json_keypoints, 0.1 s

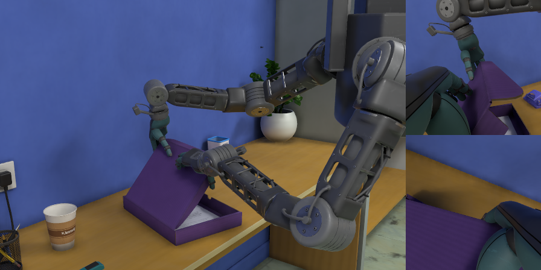R 569 -350 927, -38 30 -88, 37 -82 -44, 96, tips 16 -9 123, 21 101 125, 4 106 125, -13 107 122. L 446 -180 923, 2 -62 -79, -70 55 -45, 96, tips 15 10 123, 21 -106 124, 4 -106 126, -12 -106 122. Base. Camera 368 1159 1374, 5 -97 -24, -100 -5 -1
{"right": {"points": [614.7, -385.7, 1032.4, 547.9, -302.2, 952.8, 590.8, -397.1, 901.8], "thumb": [15.7, -9.4, 122.6], "index": [20.8, 100.5, 125.4], "middle": [4.1, 106.5, 125.3], "ring": [-12.5, 106.8, 122.0]}, "left": {"points": [443.6, -106.5, 1017.9, 405.4, -148.4, 897.3, 486.9, -212.3, 949.5], "thumb": [15.3, 10.4, 122.9], "index": [20.9, -106.0, 124.0], "middle": [3.9, -106.3, 125.6], "ring": [-12.3, -106.4, 121.7]}, "base": [0.0, 0.0, 0.000]}

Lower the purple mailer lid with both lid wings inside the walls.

{"right": {"points": [607.0, -386.2, 1023.3, 542.6, -308.4, 940.5, 583.0, -392.0, 895.0], "thumb": [14.2, -7.6, 123.2], "index": [20.2, 91.8, 127.4], "middle": [3.8, 106.1, 125.9], "ring": [-12.5, 107.0, 122.0]}, "left": {"points": [440.4, -112.6, 1010.9, 402.0, -153.0, 889.9, 482.5, -218.5, 941.7], "thumb": [14.3, 7.1, 123.4], "index": [21.2, -105.8, 124.5], "middle": [3.8, -106.5, 125.6], "ring": [-12.3, -106.6, 121.6]}, "base": [-0.1, -0.2, 0.000]}
